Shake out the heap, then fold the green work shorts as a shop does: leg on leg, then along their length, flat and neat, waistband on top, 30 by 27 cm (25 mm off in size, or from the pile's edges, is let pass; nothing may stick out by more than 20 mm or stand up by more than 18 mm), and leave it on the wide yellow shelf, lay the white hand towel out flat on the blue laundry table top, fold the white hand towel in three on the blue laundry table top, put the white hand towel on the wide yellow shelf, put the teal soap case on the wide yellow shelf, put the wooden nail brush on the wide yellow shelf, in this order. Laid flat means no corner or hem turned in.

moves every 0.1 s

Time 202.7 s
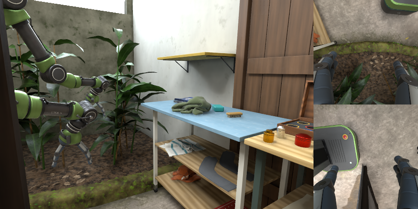C510 R409598441500600500597500524126t500425646i512574647m488574647e377512381 L389576573500600500403500476126t500575645i512426647m488426647e359504506

R499500500 L499501500
R501499501501501499500 L503500501501499498500
R505497502501504497500 L509500501503497495500
R510494504502507495500 L517498502505494491500
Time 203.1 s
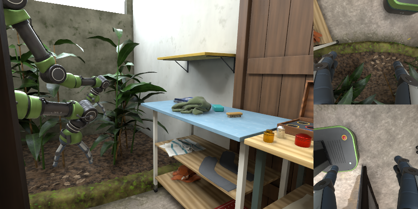C510 R411598441502600501598498521126t500425646i512574647m488574647e377512380 L392575573503600502403503474126t500575645i512426647m488426647e359504506

R515491505504510493500 L525495502508492488500
R519488506505511492500 L530492502509490485500
R520487506505512491500 L532490500510489484500
R520485505505513492500 L532489499509489483500
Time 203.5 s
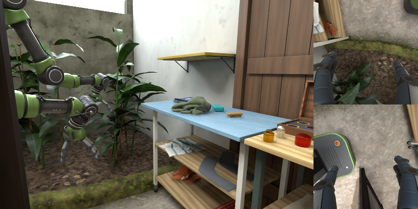C510 R418593443512599506599488508126t500425646i512574647m488574647e375513377 L403572573519597515410523464126t500575645i512426647m488426647e358506502

R520484504506513492500 L532486498508488483500
R520482503506514492500 L531484497507488482500
R519482502506513492500 L531481496506488482500
R520481502506514492500 L530479494505488482500
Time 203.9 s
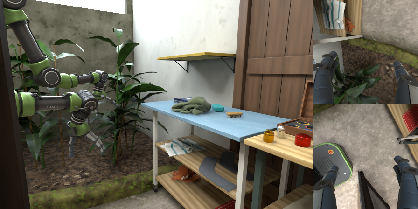C510 R425587444522597510597479490126t500425646i512574647m488574647e373514374 L414566572536589527423544455126t500575645i512426647m488426647e356509497

R519480501506514492500 L529477493503488482500
R519478501507514492500 L527476491502488481500
R518477500507514492500 L526474489502488481500
R518476499507514493500 L525472488501488481500
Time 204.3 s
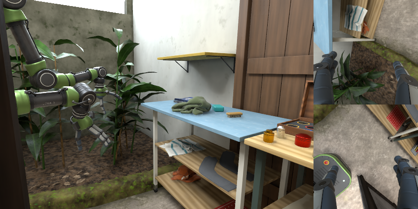C510 R432580445531594513593473474126t500425646i512574647m488574647e370514370 L424558570548580535439559447126t500575645i512426647m488426647e353510492

R517476498507514493500 L524471486499488481500
R517474497508514493500 L522470485497488481500
R516474496508514493500 L520469483496488481500
R516472496508514494500 L518467480495489482500
